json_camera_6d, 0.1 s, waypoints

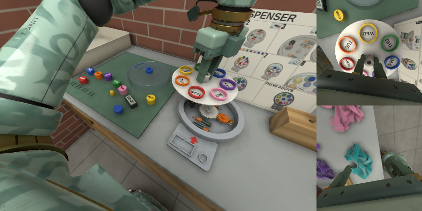R 543 221 -40, 0 64 77, -52 65 -55, 110. L 141 -88 317, -1 64 77, 87 -37 32, 25. Base. Head 32 50. Camera 329, 0 -64 -77
{"right": {"position": [0.543, 0.221, -0.040], "rotation": [0.852, 0.403, -0.335, -0.524, 0.654, -0.546], "gripper": 0.110}, "left": {"position": [0.141, -0.088, 0.317], "rotation": [-0.486, -0.674, 0.556, 0.874, -0.367, 0.319], "gripper": 0.025}, "base": [0.000, 0.000, 0.000], "head": [0.557, 0.874]}

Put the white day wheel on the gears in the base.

{"right": {"position": [0.543, 0.221, -0.040], "rotation": [0.851, 0.404, -0.334, -0.524, 0.652, -0.547], "gripper": 0.110}, "left": {"position": [0.181, -0.052, 0.298], "rotation": [-0.449, -0.686, 0.573, 0.893, -0.344, 0.289], "gripper": 0.000}, "base": [0.000, 0.000, 0.000], "head": [0.544, 0.876]}
